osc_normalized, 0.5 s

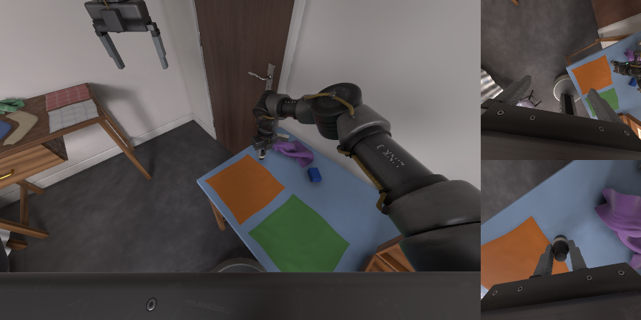R 638 -107 45, 0 0 -100, 42 -91 0, 29. L 602 266 468, 0 0 -100, 0 -100 0, 110. Base. Head 0 52. Camera 126 1 646, 62 0 -78, 0 -100 0

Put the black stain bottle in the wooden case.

[-0.293, -0.020, 0.196, -0.002, -0.010, 0.062, 0.57, 0.000, 0.000, 0.000, 0.000, 0.000, 0.000, -1.00, 0.000, 0.000, 0.000, 0.000, 0.000]
